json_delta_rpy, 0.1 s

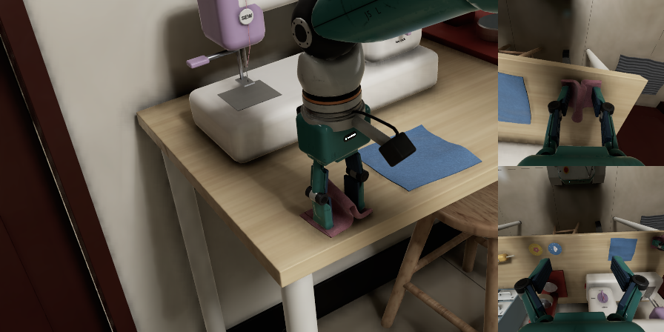R 549 24 989, 0 0 -100, 0 100 0, 96. L 617 370 767, 0 0 -100, -12 99 0, 38. Camera 134 689 1214, 77 -33 -54, -47 -87 -13

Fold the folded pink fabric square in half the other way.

{"left": {"position": {"x": 0.4, "y": 0.1, "z": -0.2}, "rotation": {"roll": 0.1, "pitch": -0.2, "yaw": 0.0}, "grip": 0.39}}
